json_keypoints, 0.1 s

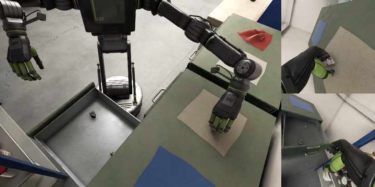R 431 -287 205, 13 12 -98, 99 4 13, 50, tips 15 14 124, 21 79 125, 4 79 125, -12 80 122, -28 82 109. L 689 414 140, 28 20 -94, -58 82 1, 46, tips 15 -16 125, 21 -77 126, 4 -77 125, -12 -78 122, -27 -78 109. Camera 886 39 683, -55 12 -83, 13 99 6
{"right": {"points": [416.2, -302.0, 323.2, 396.8, -288.8, 200.5, 466.0, -285.7, 209.7], "thumb": [14.9, 14.4, 124.1], "index": [21.0, 79.5, 125.1], "middle": [4.1, 79.3, 124.8], "ring": [-12.4, 80.1, 121.7], "little": [-27.6, 81.6, 109.4]}, "left": {"points": [656.1, 390.0, 252.6, 670.3, 441.5, 140.1, 708.6, 387.4, 139.7], "thumb": [15.2, -15.8, 124.7], "index": [20.9, -76.8, 125.5], "middle": [4.2, -77.3, 125.3], "ring": [-12.4, -77.5, 121.6], "little": [-27.3, -78.1, 108.9]}}

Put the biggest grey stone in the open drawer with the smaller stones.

{"right": {"points": [416.4, -302.1, 323.1, 396.9, -288.9, 200.4, 466.2, -285.8, 209.7], "thumb": [15.1, 14.7, 124.1], "index": [21.0, 79.7, 125.1], "middle": [4.1, 79.4, 124.6], "ring": [-12.5, 79.9, 121.7], "little": [-27.4, 81.6, 108.7]}, "left": {"points": [656.1, 389.8, 252.8, 672.5, 438.2, 140.3, 706.5, 390.3, 139.9], "thumb": [15.2, -20.1, 124.7], "index": [20.9, -71.9, 125.5], "middle": [4.2, -72.4, 125.3], "ring": [-12.4, -72.6, 121.6], "little": [-27.3, -72.3, 108.9]}}
